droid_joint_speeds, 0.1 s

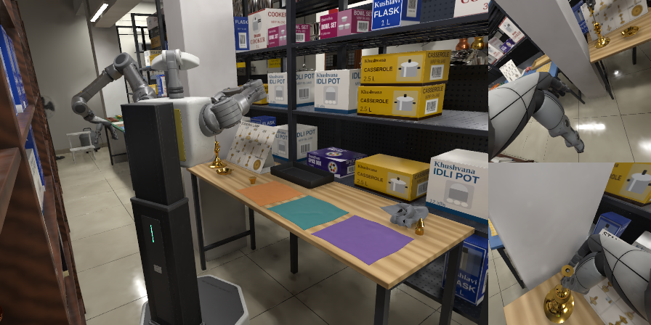R joints 102 12 -84 62 -102 49 -101, 645 290 265, -8 40 -91, 99 17 -1, 7, tips 16 34 134, 17 64 135, 7 49 67, -11 46 60. L joints 136 75 93 102 -105 -84 -147, 100 652 269, 0 0 -100, -100 0 0, 104, tips 9 10 133, 25 -112 135, 7 -113 135, -11 -113 131. Torso joints 729. Base. Camera -915 -985 597, 79 54 -28, 55 -83 -6

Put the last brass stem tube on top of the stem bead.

[-0.10, -0.06, -0.09, 0.00, -0.13, -0.11, 0.10, 1.00, 0.000, 0.000, 0.000, 0.000, 0.000, 0.000, 0.000, 0.000, 0.000, 0.000, 0.000, 0.000, 0.00, 0.00, 0.00, 0.00, 0.00, 0.00, 0.00, 0.00, 0.000, 0.000, 0.000, 0.000, 0.000, 0.000, 0.000, 0.000, 0.000, 0.000, 0.000, 0.000, 0.000, 0.000, 0.000, 0.00]
